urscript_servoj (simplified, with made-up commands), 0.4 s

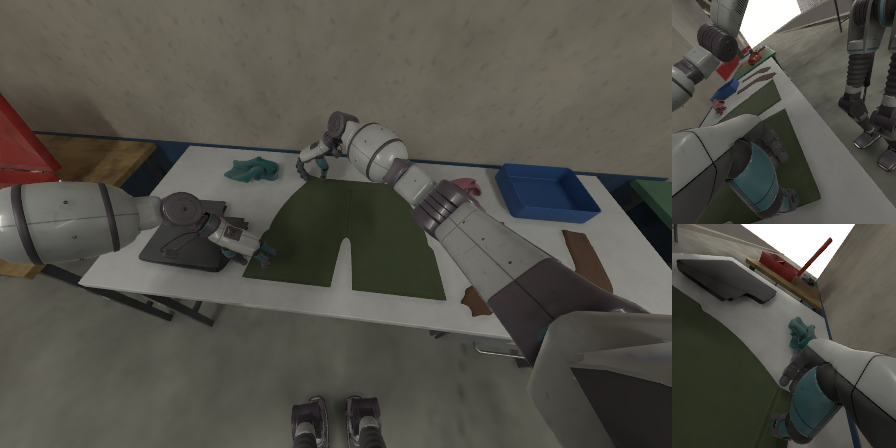R joints 73 12 -51 52 74 -66 -51, 861 15 844, -1 0 -100, 28 96 0, 46, tips 21 25 153, 30 91 154, 6 91 154. L joints 104 63 -121 114 114 -38 -70, 491 216 849, 0 0 -100, 14 99 0, 46, tips 21 -25 153, 30 -91 155, 6 -91 154. Torso joints 521. Base. Head -6 54. Camera 158 -7 1484, 58 -6 -81, -10 -100 0
right: servoj([1.2775, 0.2142, -0.8873, 0.9111, 1.2948, -1.1484, -0.8980])
right: rq_move(156)
right: set_thumb([0.021, 0.025, 0.153])
right: set_index([0.030, 0.091, 0.154])
right: set_middle([0.006, 0.091, 0.154])
left: servoj([1.8084, 1.0923, -2.1054, 1.9819, 1.9955, -0.6683, -1.2268])
left: rq_move(157)
left: set_thumb([0.021, -0.025, 0.153])
left: set_index([0.030, -0.091, 0.155])
left: set_middle([0.006, -0.091, 0.154])
set_torso([0.521])
set_base([0.000, 0.000, 0.0000])
set_head([-0.0996, 0.9508])

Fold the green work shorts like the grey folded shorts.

right: servoj([1.2743, 0.2028, -0.8863, 0.8874, 1.2938, -1.1381, -0.9143])
right: set_thumb([0.022, 0.024, 0.153])
right: set_middle([0.006, 0.091, 0.155])
left: servoj([1.7916, 1.0853, -2.1029, 1.9719, 1.9928, -0.6589, -1.2333])
left: set_middle([0.006, -0.090, 0.154])
set_head([-0.0973, 0.9491])
